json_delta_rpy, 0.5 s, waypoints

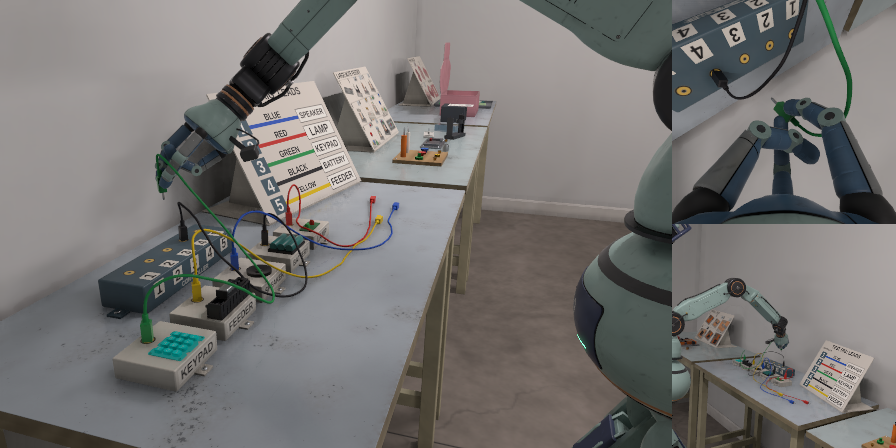R 704 11 163, 51 51 -69, 46 51 72, 18, tips 0 28 101, 12 2 146, -11 2 146. Base. Camera 191 722 378, 29 -90 -33, -95 -31 0

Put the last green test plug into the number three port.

{"arm": {"position": {"x": -0.4, "y": 4.6, "z": -62.7}, "rotation": {"roll": 3.1, "pitch": -1.6, "yaw": -1.1}, "grip": 0.02, "thumb": {"thumb_x": 0.0, "thumb_y": 0.0, "thumb_z": 1.0}, "index": {"index_x": -14.9, "index_y": -1.5, "index_z": -6.7}, "middle": {"middle_x": 14.7, "middle_y": -2.2, "middle_z": -7.4}}, "base": {"forward": -0.1, "left": -0.2, "turn_left": 0.0}}
